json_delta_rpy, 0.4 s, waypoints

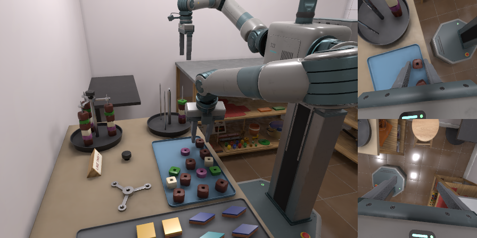R 408 -444 237, 0 0 -100, 0 -100 0, 128. L 506 123 40, -4 -32 -95, -99 13 0, 41. Base. Camera 775 837 496, -23 -87 -44, -97 25 1

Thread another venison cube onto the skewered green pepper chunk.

{"right": {"position": {"x": 0.1, "y": -0.1, "z": -0.1}, "rotation": {"roll": 0.1, "pitch": 0.0, "yaw": 0.0}}, "left": {"position": {"x": 0.1, "y": -0.5, "z": -11.4}, "rotation": {"roll": 0.0, "pitch": 0.0, "yaw": -0.2}}, "base": {"forward": 0.1, "left": -0.2, "turn_left": 0.0}}
